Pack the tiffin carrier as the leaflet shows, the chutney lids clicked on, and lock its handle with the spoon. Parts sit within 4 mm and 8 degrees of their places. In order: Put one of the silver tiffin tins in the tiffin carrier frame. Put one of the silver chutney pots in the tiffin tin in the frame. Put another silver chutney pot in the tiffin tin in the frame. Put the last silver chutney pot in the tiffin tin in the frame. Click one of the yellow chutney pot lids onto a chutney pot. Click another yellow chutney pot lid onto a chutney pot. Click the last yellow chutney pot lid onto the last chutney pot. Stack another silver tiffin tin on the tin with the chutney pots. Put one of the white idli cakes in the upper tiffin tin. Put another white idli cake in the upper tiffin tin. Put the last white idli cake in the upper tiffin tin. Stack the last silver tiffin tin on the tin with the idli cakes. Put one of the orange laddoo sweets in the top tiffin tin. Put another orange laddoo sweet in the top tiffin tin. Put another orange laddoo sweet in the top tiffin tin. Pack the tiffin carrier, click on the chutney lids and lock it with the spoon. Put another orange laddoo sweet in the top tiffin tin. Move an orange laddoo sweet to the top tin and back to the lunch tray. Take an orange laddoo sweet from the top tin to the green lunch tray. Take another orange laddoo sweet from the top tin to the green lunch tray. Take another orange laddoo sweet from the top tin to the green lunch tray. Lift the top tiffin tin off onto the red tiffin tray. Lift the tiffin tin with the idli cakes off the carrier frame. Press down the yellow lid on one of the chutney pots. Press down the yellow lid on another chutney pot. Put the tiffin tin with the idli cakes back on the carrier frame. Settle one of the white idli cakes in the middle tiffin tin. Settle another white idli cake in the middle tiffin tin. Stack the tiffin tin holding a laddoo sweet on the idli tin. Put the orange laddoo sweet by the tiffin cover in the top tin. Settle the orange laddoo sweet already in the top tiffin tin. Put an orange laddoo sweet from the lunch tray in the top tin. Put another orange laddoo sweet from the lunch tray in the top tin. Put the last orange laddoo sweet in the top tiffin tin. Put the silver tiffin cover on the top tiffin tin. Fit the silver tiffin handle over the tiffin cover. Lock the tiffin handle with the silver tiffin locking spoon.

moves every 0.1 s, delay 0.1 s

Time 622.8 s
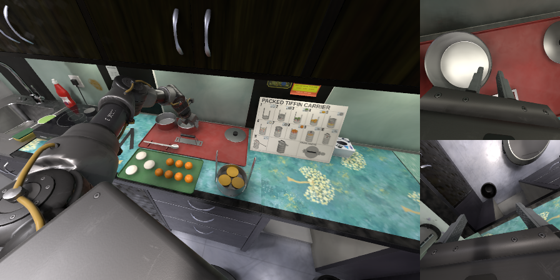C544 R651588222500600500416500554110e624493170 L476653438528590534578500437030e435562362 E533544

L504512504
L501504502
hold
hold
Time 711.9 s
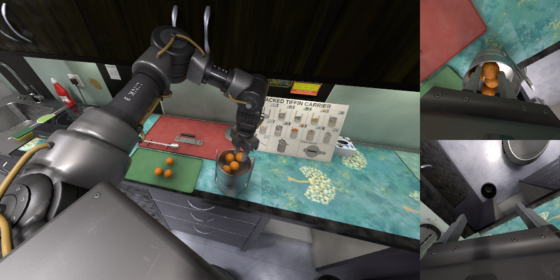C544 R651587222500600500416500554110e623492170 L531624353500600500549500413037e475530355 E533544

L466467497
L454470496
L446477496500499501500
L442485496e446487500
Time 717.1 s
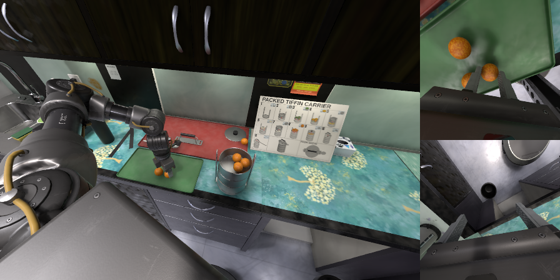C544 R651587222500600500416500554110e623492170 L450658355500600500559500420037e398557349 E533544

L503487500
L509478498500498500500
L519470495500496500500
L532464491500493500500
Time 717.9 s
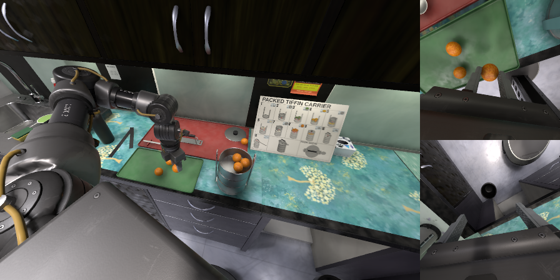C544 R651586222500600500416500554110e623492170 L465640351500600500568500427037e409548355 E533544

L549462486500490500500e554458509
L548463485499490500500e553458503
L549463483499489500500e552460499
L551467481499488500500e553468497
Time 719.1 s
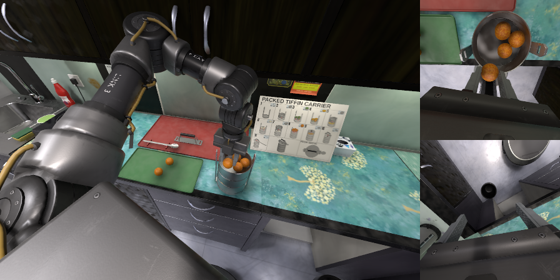C544 R651587222500600500416500554110e623492170 L518615338499600500590500457037e464523356 E533544

hold
L500500500
hold
hold
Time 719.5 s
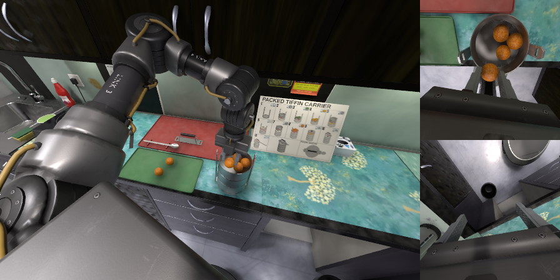C544 R651586222500600500416500554110e623492170 L519616339500600500590500457037e465524356 E533544

hold
L499500500
L499500500
hold
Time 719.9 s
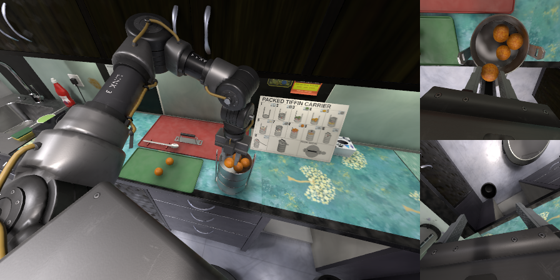C544 R651586222500600500416500554110e623492170 L519616339500600500590500457037e465524356 E533544

hold
L501500502
L502501503
L503504504
L503510504500501500500
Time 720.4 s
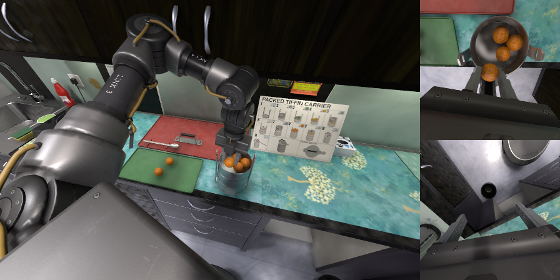C544 R651586222500600500416500554110e623492170 L519616340500600500590500457037e465524356 E533544

L502516504
L501521502
L499522499e504512503
L498521498
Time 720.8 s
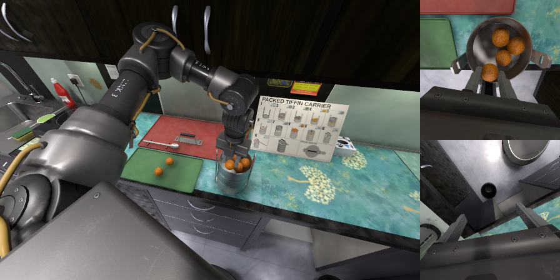C544 R651586222500600500416500554110e623492170 L520622341500600500590500456037e466528357 E533544

L498517498
L499513499
L499508500
L499506500
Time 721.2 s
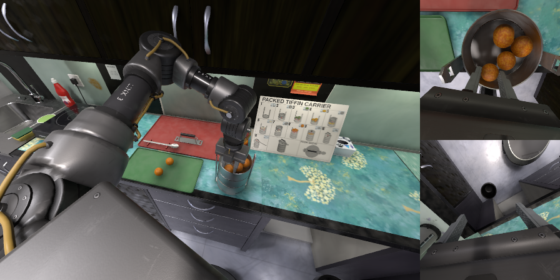C544 R651587222500600500416500554110e623492170 L519629340500600500590500456037e467532358 E533544

hold
hold
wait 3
L500500500500500500510
hold
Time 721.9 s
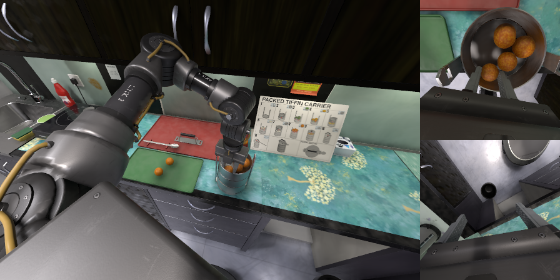C544 R651587222500600500416500554110e623492170 L519630340500600500590500456037e468533358 E533544

L500498500
L500494500
L500486500
L499476500500500500492
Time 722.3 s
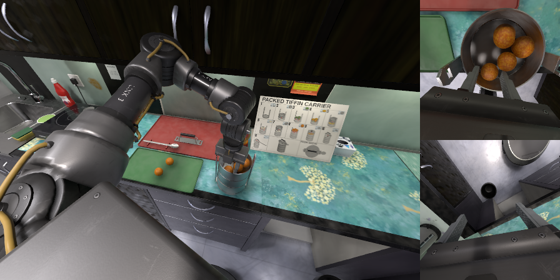C544 R651587222500600500416500554110e623492170 L519629340500600500590500456047e467533358 E533544

L492473498500497500500
L479476495499492501500
L463488495498487501500
L449498500498484501500e451499505
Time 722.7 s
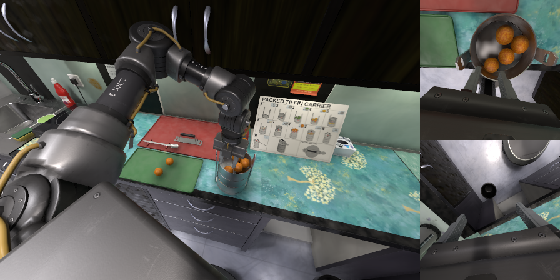C544 R651587222500600500416500554110e623492170 L516620340500600500591500460039e463527358 E533544

L444507510498483500500e444506504
R499499501 L445514520499484500500
L449520528500486500500
L451524532501487501500
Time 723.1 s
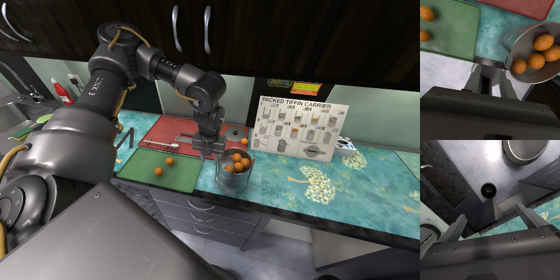C544 R651586222500600500416500554110e623492170 L497621342500600498598500480039e443529359 E533544

L454525533502488501500
L453526532502488500500e452521493
L452527532501487500500e455518490
L451527532501486500500
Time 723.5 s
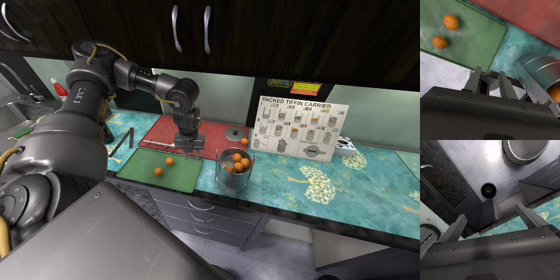C544 R651587222500600500416500554110e623492170 L478631355500600499600500497039e423537358 E533544

L452526530501486500500
L451525529501486500500
L455523527501487500500
L462520523501489500500e476517489
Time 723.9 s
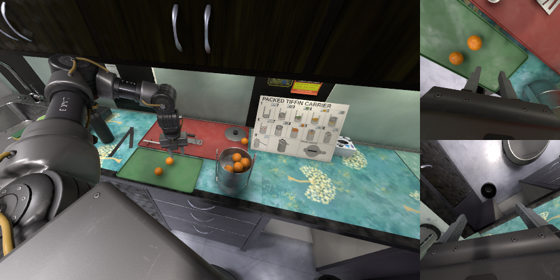C544 R651586222500600500416500554110e623492170 L459641367500600499599500516039e407544353 E533544

L471515517501491501500e483514492
L482509511
L491504506500497500500
hold
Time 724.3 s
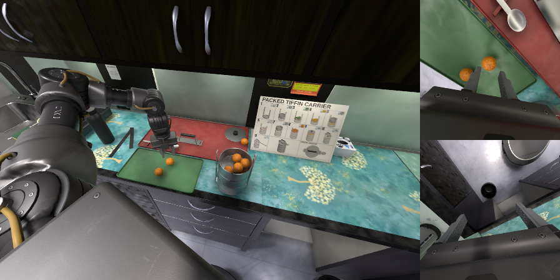C544 R651587222500600500416500554110e623492170 L447648374500600500596500527039e400550350 E533544

hold
hold
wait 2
L501500499
hold
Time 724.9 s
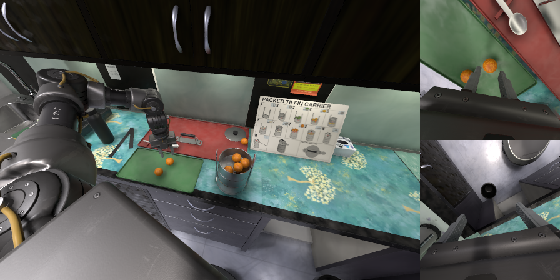C544 R651586222500600500416500554110e623492170 L446648374500600500596500529039e399551349 E533544

hold
hold
L500502500500500500509
L500505500
L500512500
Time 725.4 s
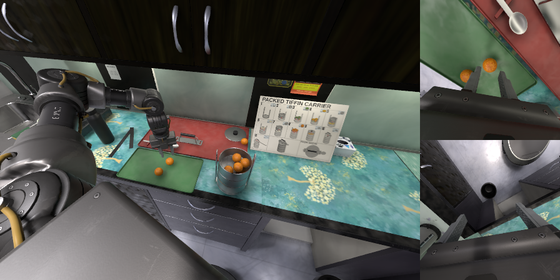C544 R651587222500600500416500554110e623492170 L447648374500600500596500528039e399551349 E533544

L500518500
L500522500
L500520500
L500515500
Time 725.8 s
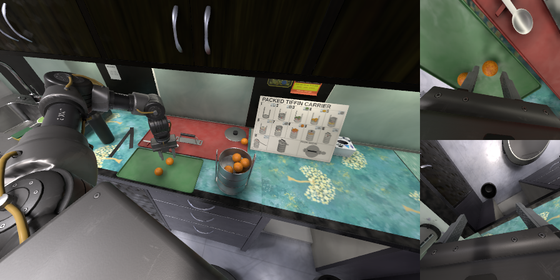C544 R651587222500600500416500554110e623492170 L447654374500600500596500529048e400553350 E533544

L500508500
L500503500
hold
L500500500
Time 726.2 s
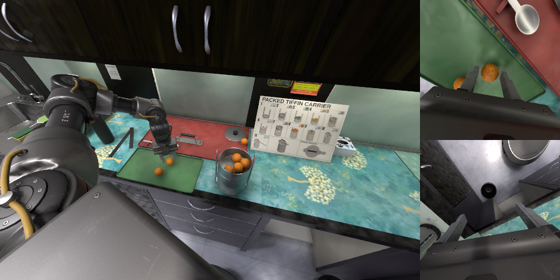C544 R651587222500600500416500554110e623492170 L447658374500600500596500528048e401555351 E533544

hold
hold
L500500500500500500486
hold
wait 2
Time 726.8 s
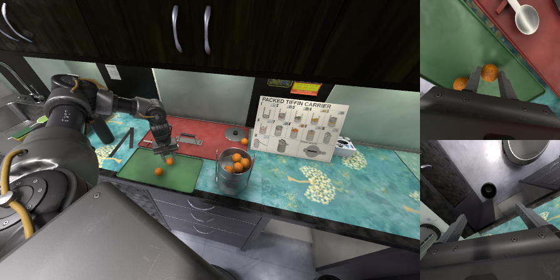C544 R651587222500600500416500554110e623492170 L447658374500600500596500528037e401555351 E533544

L500498500
L500495500500500500496
L502488499
L506479498500498500500
L514469496500496500500
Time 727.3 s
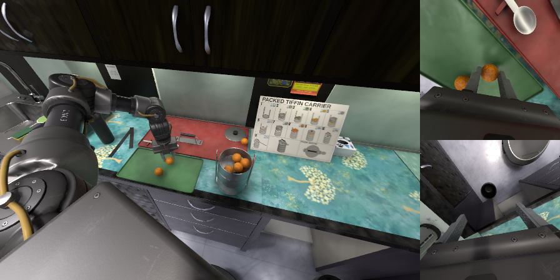C544 R651586222500600500416500554110e623492170 L447656374500600500596500529037e401555351 E533544

L525462493500492500500
L534458490500490501500
L539457488500488501500
L542457488499488500500e529473511
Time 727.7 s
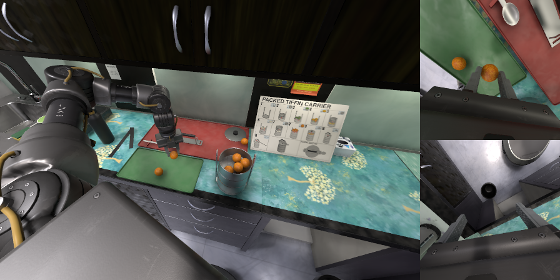C544 R651586222500600500416500554110e623492170 L457641371500600501592500539037e403549352 E533544

L542457487499488500500e534467510
L541458487500489500500e536459507
L542458486500489500500e537461505
L543459486500489500500e538461502
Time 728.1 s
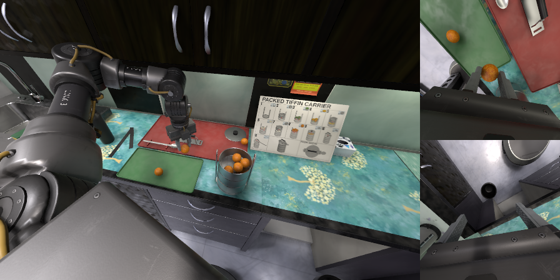C544 R651587222500600500416500554110e623492170 L473625366500600501585500553037e415537355 E533544

L544461486499489500500e540463500
L545464486499489500500e542466498
L548466485500489500500
L551472483500489500500e548473495
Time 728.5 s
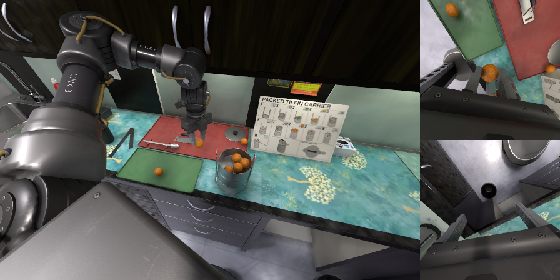C544 R651587222500600500416500554110e623492170 L490610361500600500576500565037e430523356 E533544

L553479483500490500500e551474493
L554490482500490500500e553483493
L556502482500489499500e555496496
L555514482500488499500
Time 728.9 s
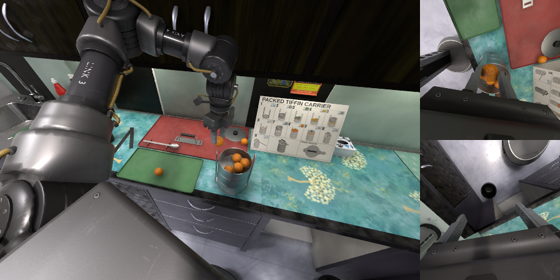C544 R651587222500600500416500554110e623492171 L510603354499600500566500575037e450513354 E533544

L552522483500488499500
L545525485500489500500
L537525487500491500500
L526519490500493499500
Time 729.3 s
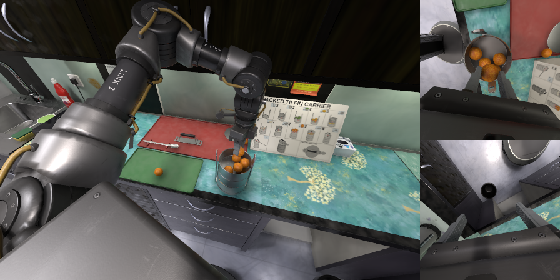C544 R651587222500600500416500554110e623492170 L529611348499600500554501584037e470518353 E533544

L515512494
L507506497500498499500
hold
hold
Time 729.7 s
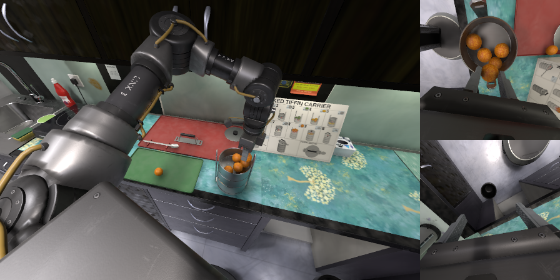C544 R651587222500600500416500554110e623492170 L535616346500600500549500587037e478523352 E533544

hold
L499502501500501500500
L498504501500503500500
L498510501500504500500
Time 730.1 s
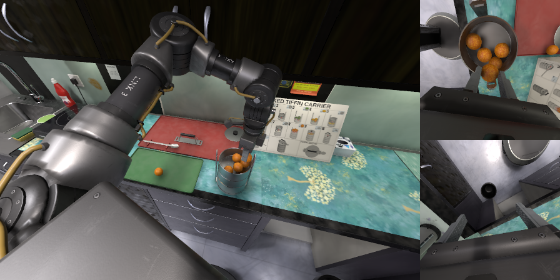C544 R651587222500600500416500554110e623492170 L535617346500600500550500587037e478523352 E533544

L499514501500504500500
L500520500
L502524500e507512501
L502524500e507513501
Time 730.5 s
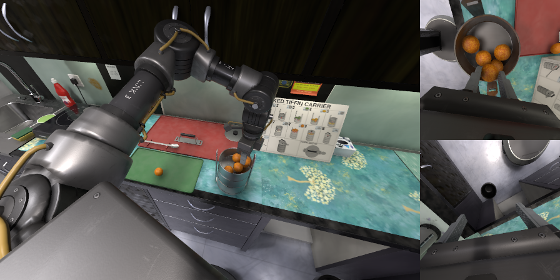C544 R651587222500600500416500554110e623492171 L535622346500600500554500584038e479527353 E533544

L502526502
L501521503
L501513503
L500501500
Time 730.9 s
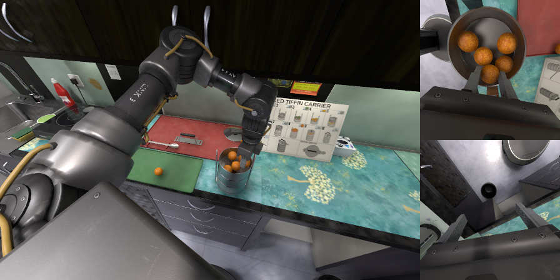C544 R651587222500600500416500554110e623492170 L535627346500600500554500584039e481530353 E533544

hold
hold
hold
R500501501
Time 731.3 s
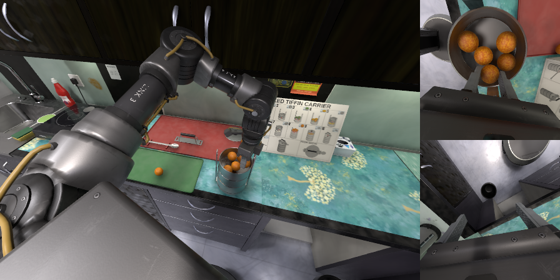C544 R651586222500600500416500554110e623492171 L536627346500600500554500584039e481530354 E533544

hold
hold
L499498500
hold
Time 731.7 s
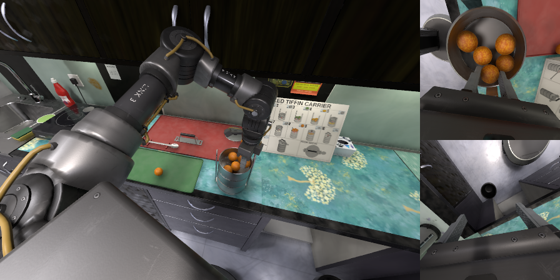C544 R651587222500600500416500554110e623492170 L536627346500600500554500584039e481530353 E533544

L500495500
L500493500
L500488500
L500484500
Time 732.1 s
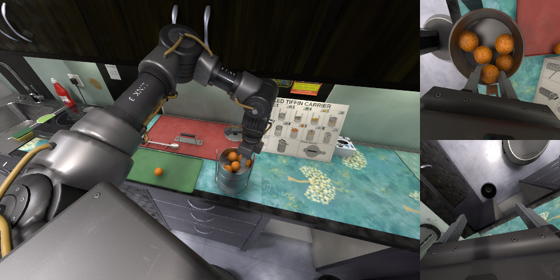C544 R651587222500600500416500554110e623492170 L536625346500600500554500584039e481529353 E533544

L500479500
L500477500
L499481500
L500488500
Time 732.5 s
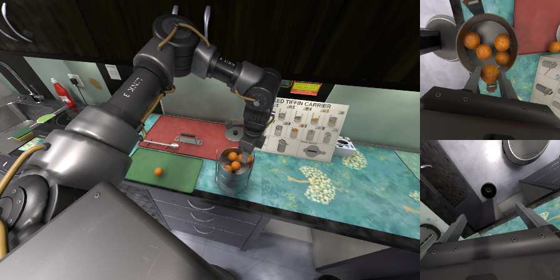C544 R651587222500600500416500554110e623492170 L536618346500600500554500584039e479524352 E533544

L500494500
hold
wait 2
L498497499
L495494498
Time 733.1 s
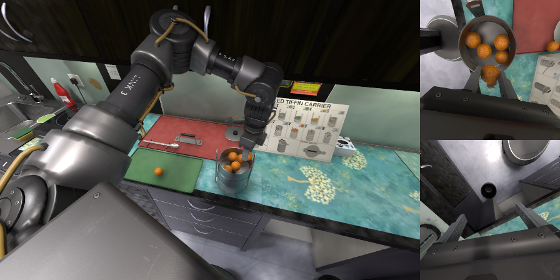C544 R651587222500600500416500554110e623492170 L536615346500600500554500584039e479522352 E533544

L484490494500500499500
L471489490499501499500
L456491485499501498500e457490508
L447495482498500498500e450493508
